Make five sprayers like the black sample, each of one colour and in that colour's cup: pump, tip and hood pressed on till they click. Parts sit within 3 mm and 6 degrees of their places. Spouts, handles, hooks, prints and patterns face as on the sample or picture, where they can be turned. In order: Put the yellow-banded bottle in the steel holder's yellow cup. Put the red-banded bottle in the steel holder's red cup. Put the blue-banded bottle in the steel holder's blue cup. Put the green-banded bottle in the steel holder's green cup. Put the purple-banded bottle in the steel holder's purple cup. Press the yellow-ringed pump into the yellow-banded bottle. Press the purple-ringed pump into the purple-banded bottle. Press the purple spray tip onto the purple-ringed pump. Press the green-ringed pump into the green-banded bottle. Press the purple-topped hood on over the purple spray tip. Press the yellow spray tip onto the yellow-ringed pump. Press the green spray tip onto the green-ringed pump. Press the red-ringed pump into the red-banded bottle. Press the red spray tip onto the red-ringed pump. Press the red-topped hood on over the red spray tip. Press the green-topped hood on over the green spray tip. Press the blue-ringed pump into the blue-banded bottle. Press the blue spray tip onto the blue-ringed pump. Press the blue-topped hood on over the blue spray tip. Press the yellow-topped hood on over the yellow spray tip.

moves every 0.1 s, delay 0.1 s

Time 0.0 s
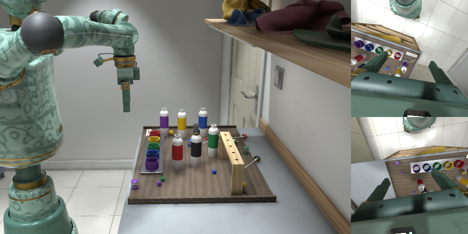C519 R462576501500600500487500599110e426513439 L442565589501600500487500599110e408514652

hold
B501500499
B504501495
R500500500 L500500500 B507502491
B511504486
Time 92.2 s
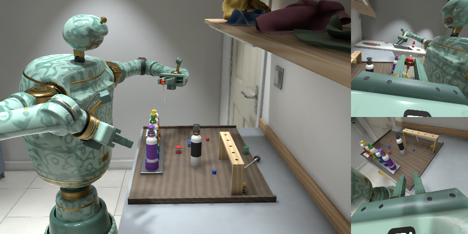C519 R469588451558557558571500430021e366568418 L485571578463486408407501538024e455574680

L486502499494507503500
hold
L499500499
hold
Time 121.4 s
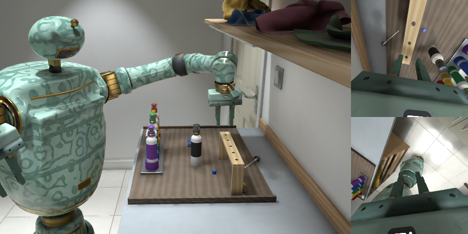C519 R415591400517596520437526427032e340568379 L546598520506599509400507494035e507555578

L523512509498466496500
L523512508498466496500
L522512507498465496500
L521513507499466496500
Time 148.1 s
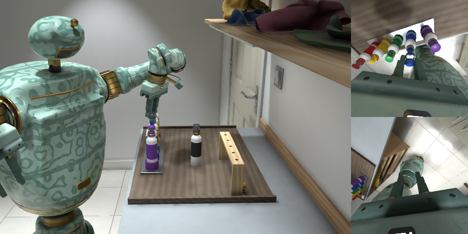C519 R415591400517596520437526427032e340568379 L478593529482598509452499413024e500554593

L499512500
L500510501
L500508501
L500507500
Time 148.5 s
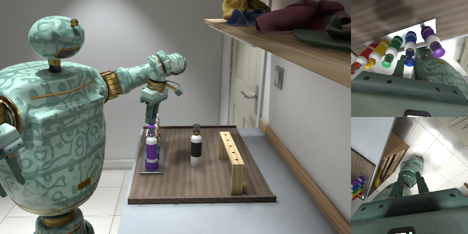C519 R415591400517596520437526427032e340568379 L478598528482598509452499412024e501557594

L500508500
L499509501
L498511501
L499513501
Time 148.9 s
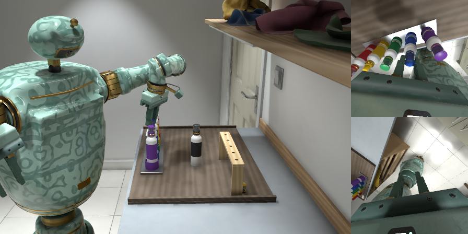C519 R415591400517596520437526427032e340568379 L478600528482598509452499412024e501558594

hold
L500512501
L500507501
L500502501
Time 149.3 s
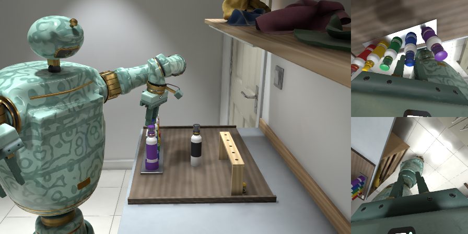C519 R415591400517596520437526427032e340568379 L477601528483598509452500412024e501558594

L500501500
hold
hold
hold
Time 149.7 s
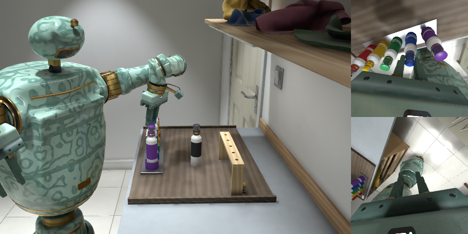C519 R415591400517596520437526427032e340568379 L478601528482598509452499412024e501558594

L500500501500500500510
L500500500500500500508
hold
L499500500
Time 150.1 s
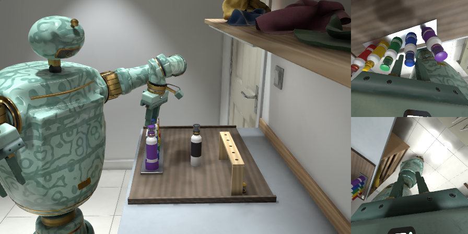C519 R415591400517596520437526427032e340568379 L478601528482598509452500412032e501558594

L500499501
L501493500
L503486498499500500500e498491500
L506475496495499499500
L512466495490498498500
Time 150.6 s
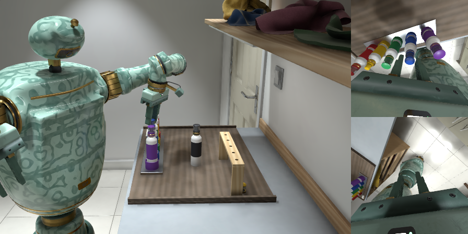C519 R415591400517596520437526427032e340568379 L478598528482598509452499412032e501556594

L523467495484498497500
L532474495481498497500
L529482496484499497500
L519488497489499497500
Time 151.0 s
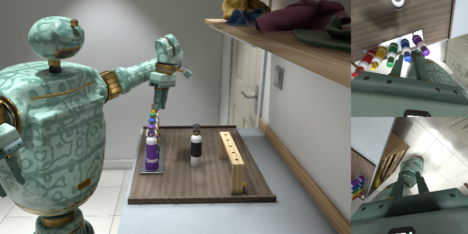C519 R415591400517596520437526427032e340568379 L486585526486598490454484413032e495556601

L509494498
hold
L500500500499500500500
L500500501
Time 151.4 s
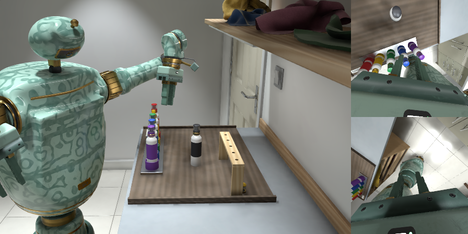C519 R415591400517596520437526427032e340568379 L493581525489597477454474415032e494557604

L500500501500500500500
hold
R500501500
Re497495501 L500501500e498495502
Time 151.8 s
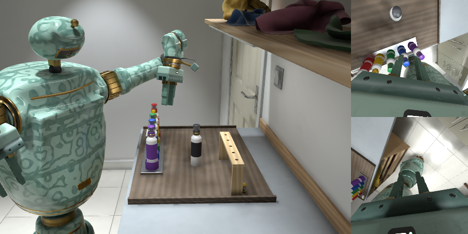C519 R415591400517596520437526427032e340568379 L493581525488596476454473415032e493557604

Re495490503 Le497492503
Re494487503 Le496491503
Re494486503 Le496490504
Re494484503 L499501500e495488504
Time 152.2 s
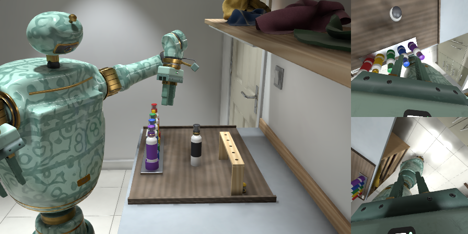C519 R415591400517596520437526427032e338564380 L493581525488596476454473415032e492554605

R500500500e494482503 Le495487504
Re494481503 Le495486504
Re494482503 Le495486504
R500499500e495483503 L500500501e496486503
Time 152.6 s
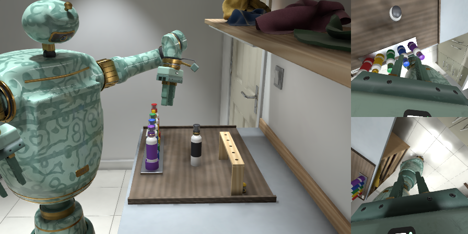C519 R415592400517596520437526427032e336557381 L493581525488596476454473415032e490548607

Re496484502 Le496488503
R500499500e497485502 L499499500e497489502
R500499500e498488501 L499499500e498491501
Re498492501 Le498493501
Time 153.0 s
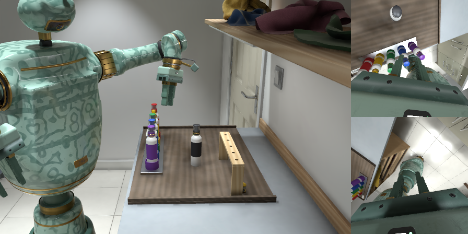C519 R415592400517597520437526427032e334549382 L493581525488596476454473415032e488543608

L500499501
hold
hold
hold
